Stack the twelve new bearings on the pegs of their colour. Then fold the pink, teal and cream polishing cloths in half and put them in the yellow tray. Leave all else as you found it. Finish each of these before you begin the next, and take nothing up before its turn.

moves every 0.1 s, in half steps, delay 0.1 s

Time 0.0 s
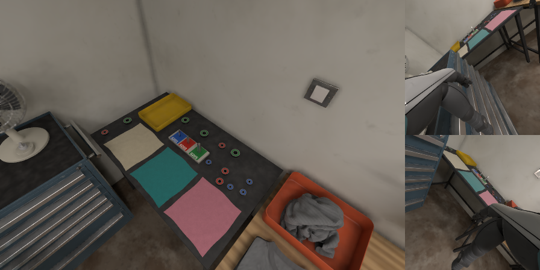C550 R397695229500600500554500584096t515488623i521606624m504606625e425613157 L300687258500600500446500416096t515512623i521394624m504394625e236674199

hold
R503498497t500506501i500494501m500494500 L499494502t500494501i500506501m500506500
R504496493t500511501i500489501m500488500 L498484506t500489501i500511501m500512500
R509490484t500511501i500488501m500488500 L497464510500498500500t500492501i500507501m500512500
R514484475t500512500i500488500m500488500 L493446515500494500500t500495500i500505500m500505500
R519480469t500509500i500493500m500493500 L486436522500494500500i500501500
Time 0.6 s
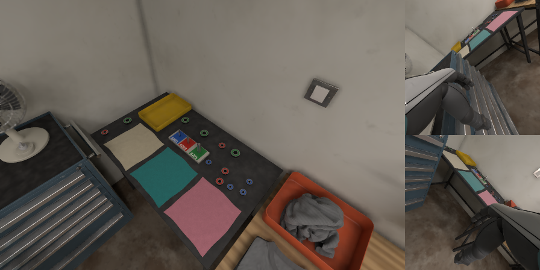C550 R398693227500600500554500584079t515499624i521593626m504594625e427612156 L299682259500600500447500415083t515502624i521404626m504406625e237673202

R520480467t500509500i500495500m500497500 L480434530500494500500t500490501i500507501m500502500
R519480469t500502500i500499500m500498500 L472446536500494500500t500497500i500501500
R519480469t500503500i500499500 L461460543500490500500t500494500i500503500
R519480466t501515499i500491499m500494499 L453474549500490500500t500488500i500507500m500505500
R520478467t500502500i500498500m500497500 L450486552500490500500t500499500i500499500m500501500
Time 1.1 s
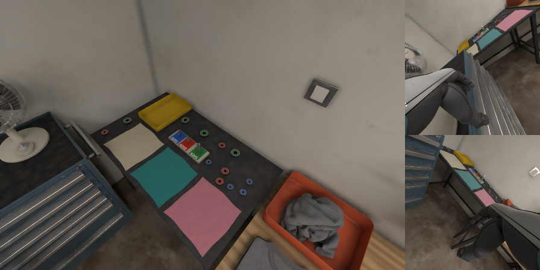C550 R403688218500600500554500584063t515509624i521587626m504588625e432608147 L292668269500600500453500412072t515495625i521409626m504408625e238668213

R519480469t500504500i500496500m500497500 L447492552500490500500t500506500m500499500
R519480469t499493500i500502500 L447494552500490500500i500496499
R515484473 L457494544502492501500
R510490482t500496500i500502500 L470496529502494501500
R505494491 L484498515
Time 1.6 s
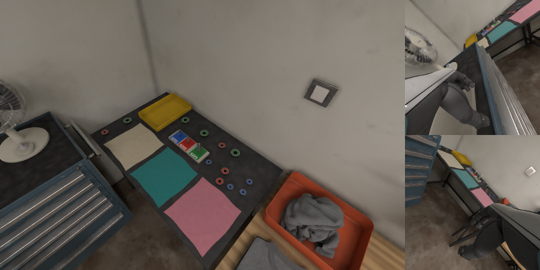C550 R408683210500600500554500584059t515510624i521584625m504584625e437605137 L279666282500600500461500408075t515498625i521408625m504408625e233663217

hold
hold
hold
Le486490501
Le459470504
Le439452506
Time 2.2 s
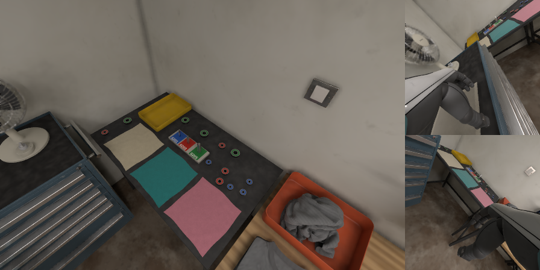C550 R408682209500600500554500584060t515509624i521584625m504584625e437604136 L278666283500600500461500408076t515499625i521408625m504408625e229660218

Le437442506
Le441438504
Le445432506
Le451428508
Le454422508
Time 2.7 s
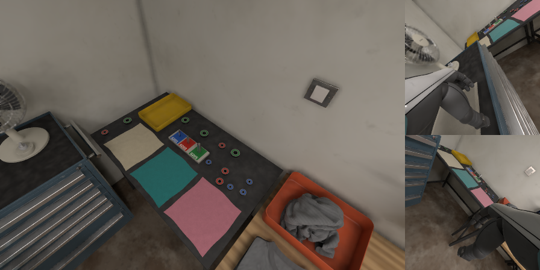C550 R408682209500600500554500584060t515509624i521584625m504584625e437604136 L278666283500600500461500408076t515499625i521408625m504408625e216647219

Le462424507
Le474434506
hold
hold
hold
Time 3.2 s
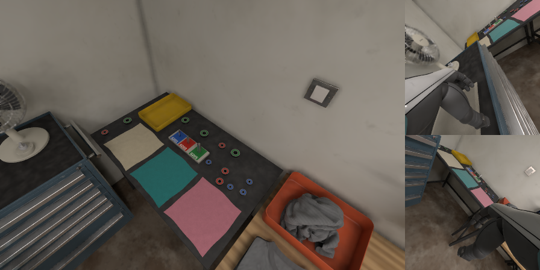C550 R408682209500600500554500584060t515509624i521584625m504584625e437604136 L278666283500600500461500408076t515499625i521408625m504408625e208630221

hold
B504500498
B510501496
R502502501 B518502493
B526503490
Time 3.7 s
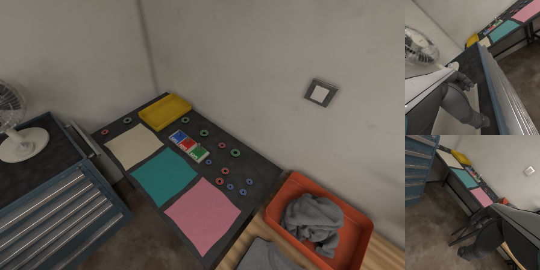C550 R410682211500600500555500584060t515509624i521584625m504584625e439604138 L281666285500600500460501408076t515499625i521408625m504408625e211630226

B533503487
B539504484
B544504481
B550505479
B555505478
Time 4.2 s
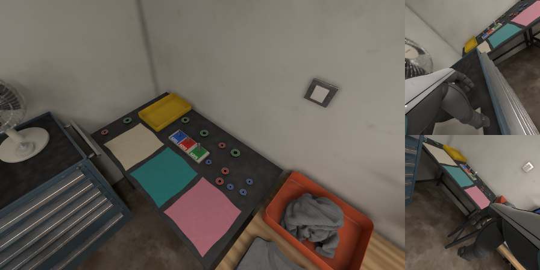C550 R422682222500600500559500581060t515509624i521584625m504584625e447604147 L297666303500600500455500410076t515499625i521408625m504408625e223630245

B559505476
B563505474
B566506473
B568506472
B569506472
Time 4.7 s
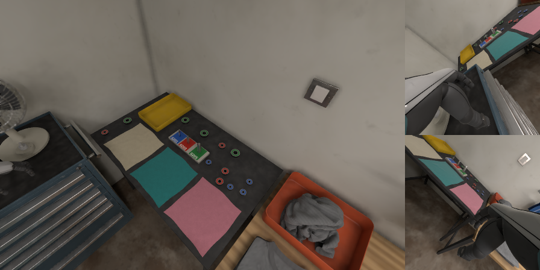C550 R447682240500600500567500574060t515509624i521584625m504584625e464604163 L330666333500600500447500415076t515499625i521408625m504408625e251630283

B570506472
B569506472
B568505472
B567505472
B564506473
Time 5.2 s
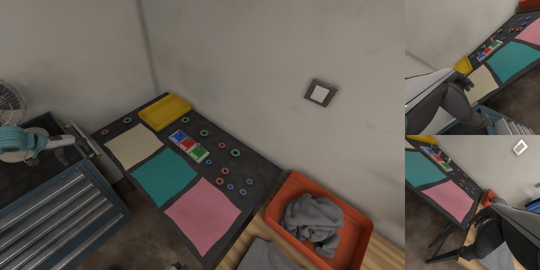C550 R477682258500600500574500567060t515509624i521584625m504584625e486604179 L371666363500600500438500421076t515499625i521408625m504408625e287630322

B560506475
B556505477
B552504479
B546504481
B540504484
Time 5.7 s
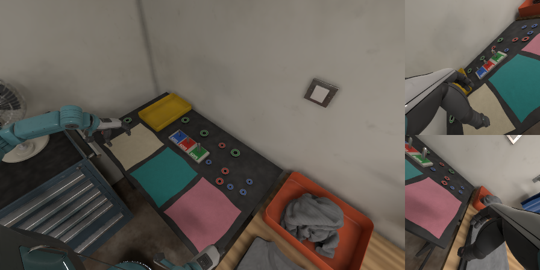C550 R504682270500600500580500559060t515509624i521584625m504584625e505604191 L409666385500600500431500428076t515499625i521408625m504408625e321630352

B534504486
B528503489
B521502492
B513501495
B505501497
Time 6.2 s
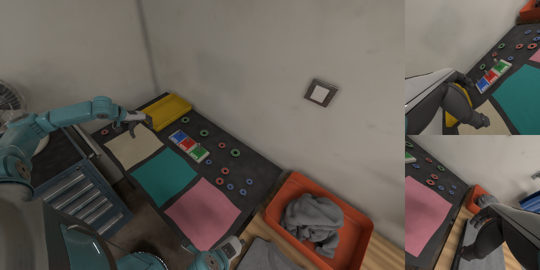C550 R520682276500600500583500555060t515509624i521584625m504584625e517604197 L430666396500600500427500431076t515499625i521408625m504408625e340630367

hold
hold
hold
hold
hold
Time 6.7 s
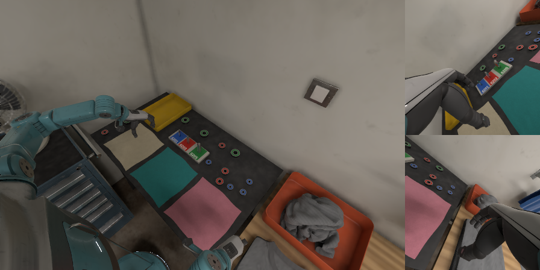C550 R520682276500600500584500555060t515509624i521584625m504584625e517604198 L431666396500600500427500432076t515499625i521408625m504408625e342630368

hold
B502501500
B511503500
B525505500
B539508500
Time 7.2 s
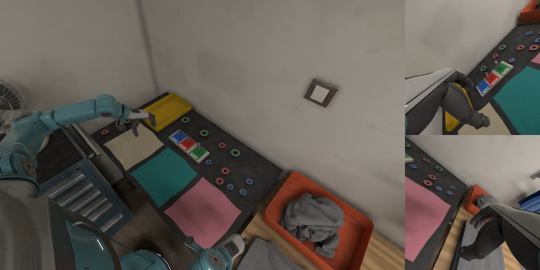C550 R522682278500600500584500555060t515509624i521584625m504584625e518604199 L433665398501600500427501432076t515499625i521408625m504408625e343630369

B549511500
B554513500
B555513500
B553512500
B546510500
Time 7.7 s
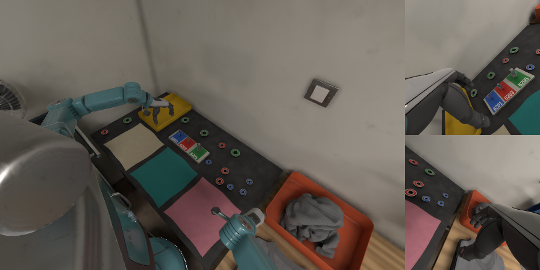C550 R542682300500600500584500555060t515509624i521584625m504584625e537604218 L453666419500600500427500432076t515499625i521408625m504408625e362630389

B535508500
B521505500
B507502500
hold
hold
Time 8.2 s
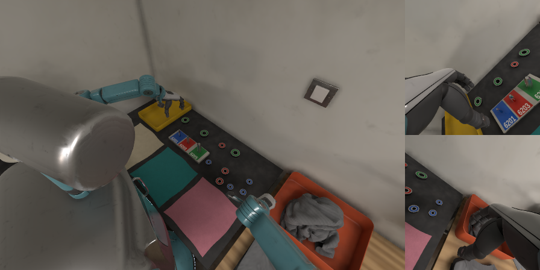C550 R552682310500600500584500555060t515509624i521584625m504584625e549604231 L463666430500600500427500432076t515499625i521408625m504408625e374630401

hold
hold
hold
hold
L501506508500498500500
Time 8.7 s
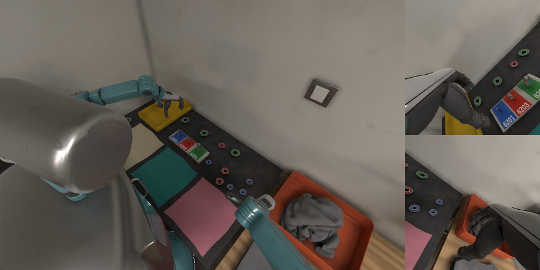C550 R552682309500600500584500555060t515509624i521584625m504584625e549604230 L462666429500600500427500432076t515499625i521408625m504408625e373630401

L505516522500496500500
L510530540500492500500
L513540556500490500500
L515546563500490500500
L513546564500488500500
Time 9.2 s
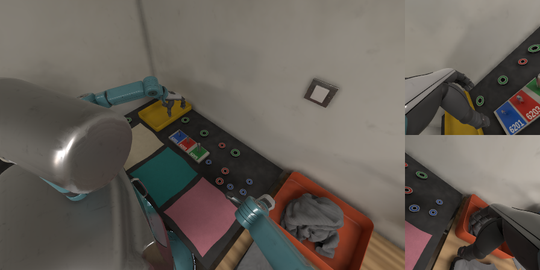C550 R552682309500600500584500555060t515509624i521584625m504584625e549604230 L465673439500600500431500427076t515499625i521408625m504408625e377634401

L513546564501488498500
L513548564503488500500
L513548564502488501500
L513548564502488501500
L513548564501488498500
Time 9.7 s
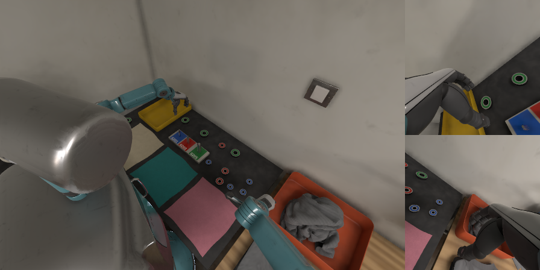C550 R552682309500600500584500555060t515509624i521584625m504584625e549604230 L469685456500600499440499420076t515499625i521408625m504408625e389643401

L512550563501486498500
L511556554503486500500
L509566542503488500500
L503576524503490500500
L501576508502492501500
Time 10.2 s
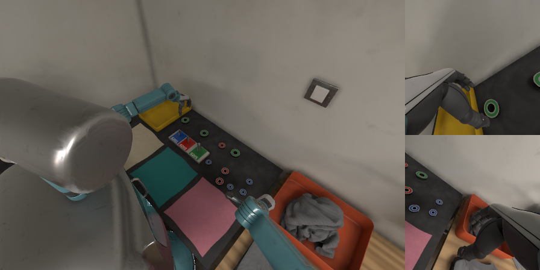C550 R552682309500600500584500555060t515509624i521584625m504584625e549604230 L472703470500600500450500414076t515499625i521408625m504408625e406649400

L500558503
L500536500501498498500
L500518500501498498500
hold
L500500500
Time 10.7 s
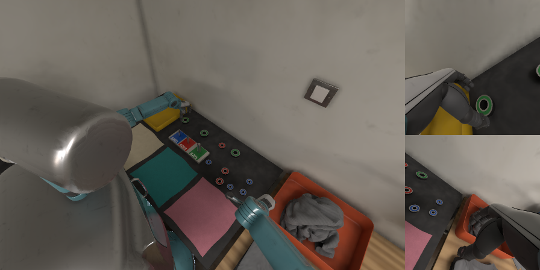C550 R552682309500600500584500555060t515509624i521584625m504584625e549604230 L472712470500600500452500412076t515499625i521408625m504408625e409652398

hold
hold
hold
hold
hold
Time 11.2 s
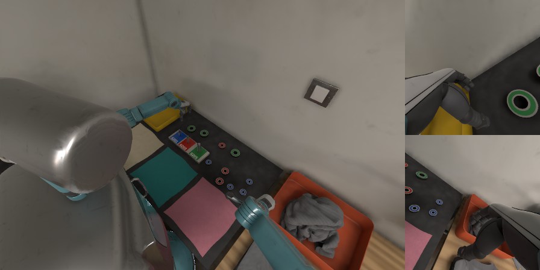C550 R552682309500600500584500555060t515509624i521584625m504584625e549604230 L472712470500600500452500412076t515499625i521408625m504408625e409652398

hold
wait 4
L504500495i500502500m500501500
L508500488500498500500t500497499i500504500m500504500
L515500473500494500500
L521500463500492500500t500499500i500501500m500501500
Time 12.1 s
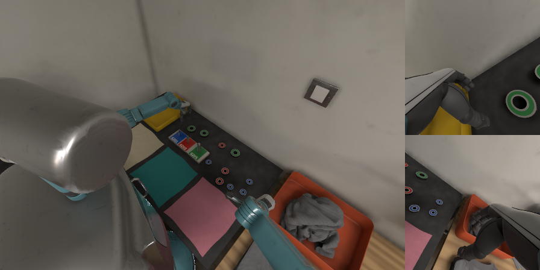C550 R552682309500600500584500555060t515509624i521584625m504584625e549604230 L473712469500600500452500412073t515498625i521410625m504409625e409653398

L524500460500492500500t500496501i500504501m500503500
L524500460500492500500t500499500i500501500m500501500
L522500459499492502500
L525502458499494502500i500498500
L523508461500494500500i500499500
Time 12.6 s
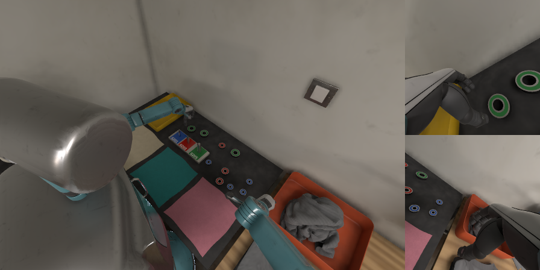C550 R552682309500600500584500555060t515509624i521584625m504584625e549604230 L479712457500600500460500408067t515495624i521413625m504412625e409658394

L520518464500494500500
L514532478500496500500
L505540491
L501534498
L500522500
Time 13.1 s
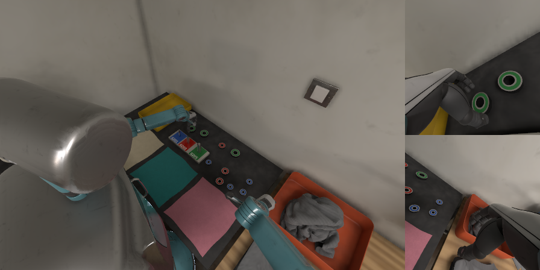C550 R552682309500600500584500555060t515509624i521584625m504584625e549604230 L483718451500600500463500407068t515495624i521412625m504412625e411661391

L500510500
hold
hold
L500502500
L500504500
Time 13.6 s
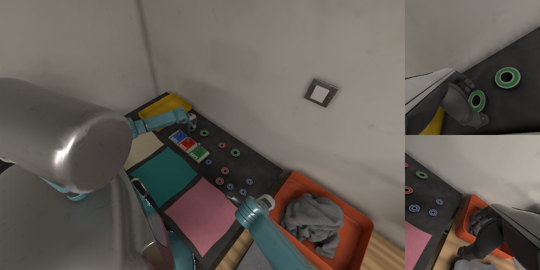C550 R552682309500600500584500555060t515509624i521584625m504584625e549604230 L483721451500600500463500407068t515495624i521412625m504412625e412661390

L500506500
L500504500
L500504500
hold
L500502500
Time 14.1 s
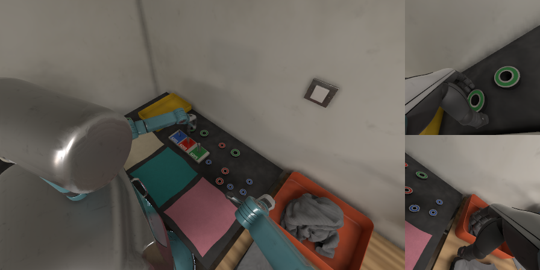C550 R552682309500600500584500555060t515509624i521584625m504584625e549604230 L483722451500600500463500407068t515495624i521412625m504412625e412662390

L500502500
L500504500
L500504500
hold
L500502500
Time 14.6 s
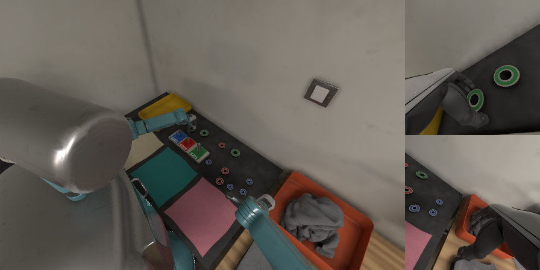C550 R552682309500600500584500555060t515509624i521584625m504584625e549604230 L483723451500600500463500407068t515495624i521412625m504412625e412662389

L500504500
hold
L500504500m500499500
L500506500
L500500500
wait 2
Lm500498500
hold
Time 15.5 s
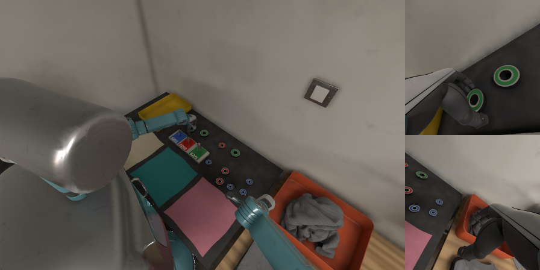C550 R552682309500600500584500555060t515509624i521584625m504584625e549604230 L483723451500600500463500407068t515495624i521412625m504412625e413662389

Lm500498501
L500500500t500497500i500502500m500502501
L498500499t500496500m500501500
L498500499t500490500i500506500m500503499
Lt500484499i500510500m500506499
Lt500501500i501500500m500502500
Lt499500500i500502500m500503500
Lt500503501i500505500m500505501
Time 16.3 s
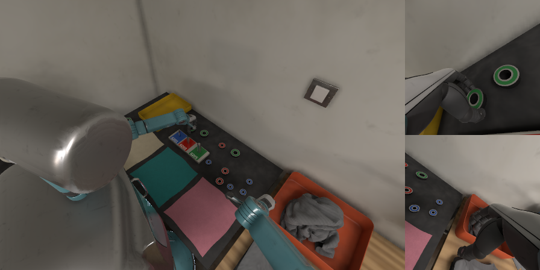C550 R552682309500600500584500555060t515509624i521584625m504584625e549604230 L482723451500600500463500407051t516484624i521420625m504416625e412662389

Lt500501500i500505500m500506500
Lt500501500i500505500m500505500
Li500499500m500505500
Lt500496500i500502500m500501500
Lt501488499i499507499m500502499
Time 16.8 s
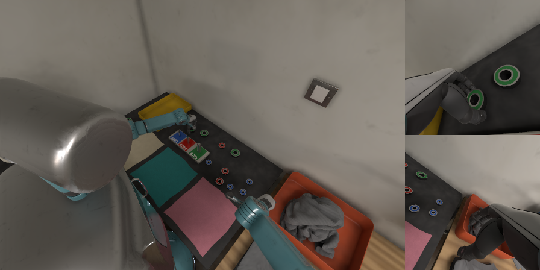C550 R552682309500600500584500555060t515509624i521584625m504584625e549604230 L482723451500600500463500407050t515487624i521423626m504423625e412662389

Lt501481497i499513498m500504499
Lt501480497i499513498m500506499
Lt501479496i500515497m500508499
Li500516497
Lt501481496i500515497
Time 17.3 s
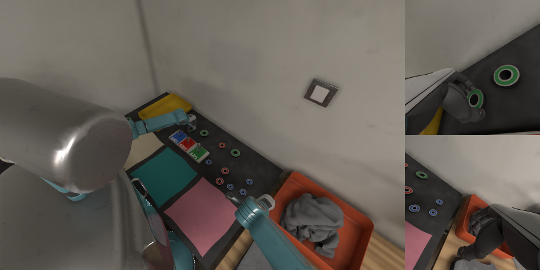C550 R552682309500600500584500555060t515509624i521584625m504584625e549604230 L482723451500600500463500407044t515483624i521424625m504424625e412662389

Lt501482497i499513498
Lt501484497i499512498m500506499
Lt501485498i499511498
Lm500505499
Lt501486498i499510498
Lt501487498
Li500509499
L500496500t501482497i500512498m500506499
L500488500t502479496i500515497m500507498
L500476500t502477496i499516497m500508498
L500460500
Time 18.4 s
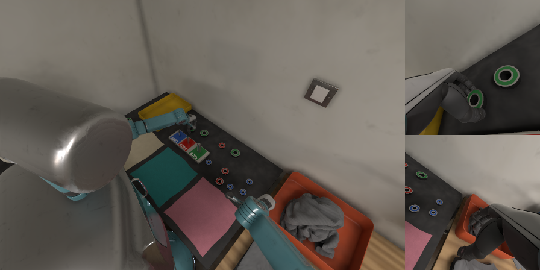C550 R552682309500600500584500555060t515509624i521584625m504584625e549604230 L482722451500600500463500407044t515484624i522425626m504424625e412662389

L500444500t502477495
L502432501m501508498
L501428498
L504426493
L506432481
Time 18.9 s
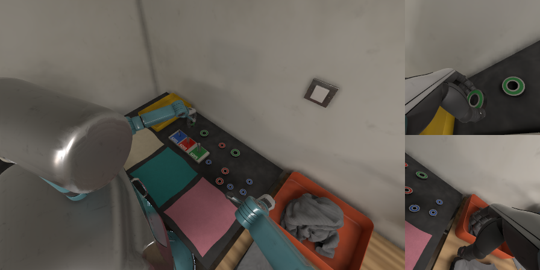C550 R552682309500600500584500555060t515509624i521584625m504584625e549604230 L483707451500600500463500407044t515483624i521425626m504424625e409659393

L512444465499504502500
L516460448499510502500
L519478438500512500500
L522494432498512499500
L523500430498512499500
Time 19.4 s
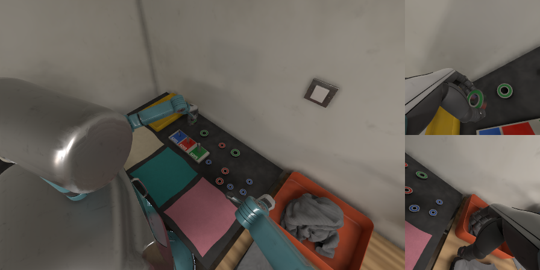C550 R552682309500600500584500555060t515509624i521584625m504584625e549604230 L486694438500600500457500410044t515483624i521425626m504424625e407659392

L523500430500510500500e501510490
L523502430499510502500
L520502430499512502500
L520500430500512500500
L521500433498510499500
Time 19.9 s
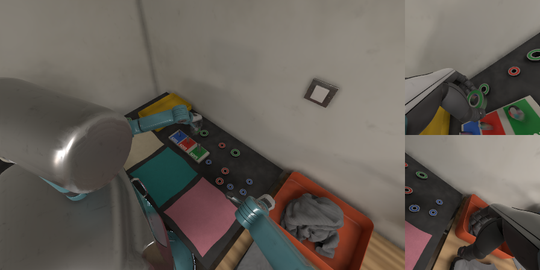C550 R552682309500600500584500555060t515509624i521584625m504584625e549604230 L491695421500600500449500414044t515483624i521425626m504424625e407662390

L520502440497510500500
L516500453499508502500
L512500468500504500500
L506500481500502500500
hold
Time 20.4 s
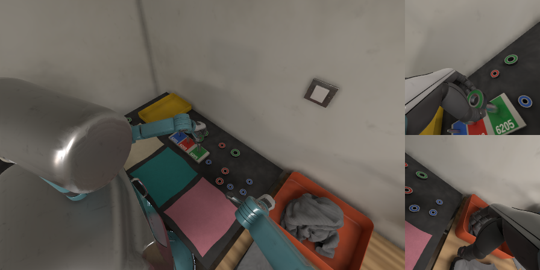C550 R552682309500600500584500555060t515509624i521584625m504584625e549604230 L496695407500600500442500418044t515483624i521425626m504424625e410665386

hold
hold
L500506500
L500516500
L498520499
L498518499
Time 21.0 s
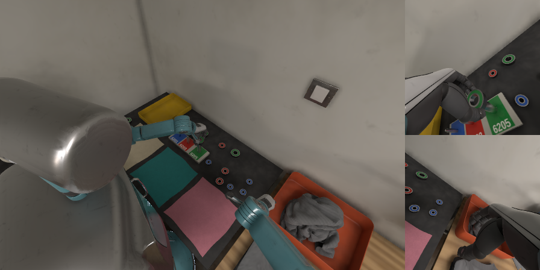C550 R552682309500600500584500555060t515509624i521584625m504584625e549604230 L496697406500600500442500419044t515483624i521425626m504424625e410666385

L500510500501502498500
hold
L499500502500500500500
hold
hold
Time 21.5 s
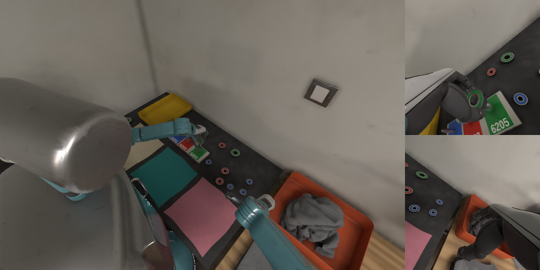C550 R552682309500600500584500555060t515509624i521584625m504584625e549604230 L496699406500600500441500419044t515483624i521425626m504424625e409666385

hold
L500500497
L500502497
L500506497
L498510499
L500512500
L500510500
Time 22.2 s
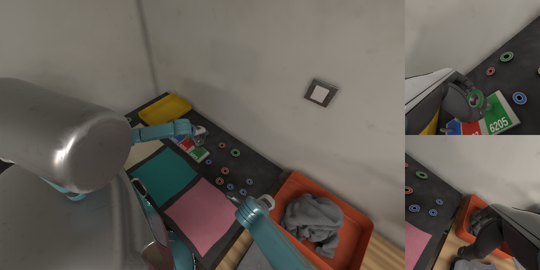C550 R552682309500600500584500555060t515509624i521584625m504584625e549604230 L495701406500600500442500419044t515483624i521425626m504424625e409667384

L500510500
L500512500
L500512500t501478495
L500510500
L500510500
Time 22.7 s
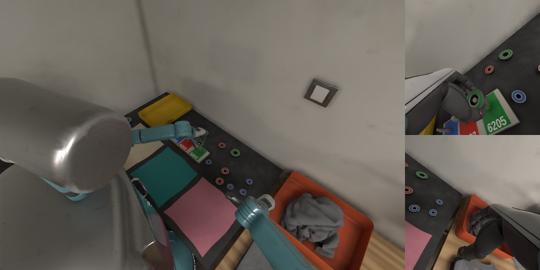C550 R552682309500600500584500555060t515509624i521584625m504584625e549604230 L495704406500600500442500419044t515483624i521425626m504424625e408667383

L500510500
L500512500
L500512500
L498510499
L500510497
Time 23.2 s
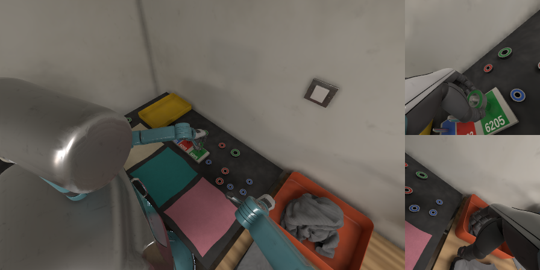C550 R552682309500600500584500555060t515509624i521584625m504584625e549604230 L495707406500600500441500419044t515484624i521425626m504424625e408668382

L501510498
L502510501
L500512500
L500512500
L500510500
